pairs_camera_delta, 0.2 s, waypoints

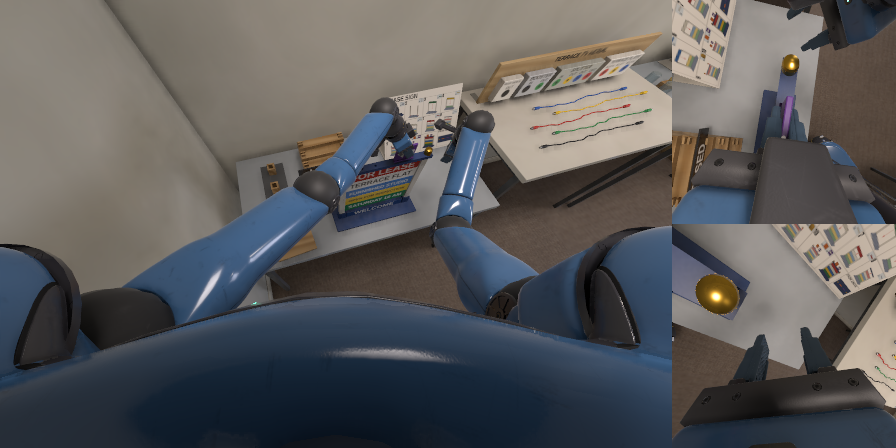R 420 -264 836, 14 3 99, 43 -90 -3, 46. L 252 -252 784, 55 21 81, 27 87 -41, 12. Base. Camera 967, 0 -43 -90

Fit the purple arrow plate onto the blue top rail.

R: position x=+0 y=+0 z=+0 | L: position x=-1 y=+1 z=+1 rotation rx=+0.0 ry=+0.1 rz=+0.0 grip=+24 | base forward=+0 left=+0 turn_left=+0.0
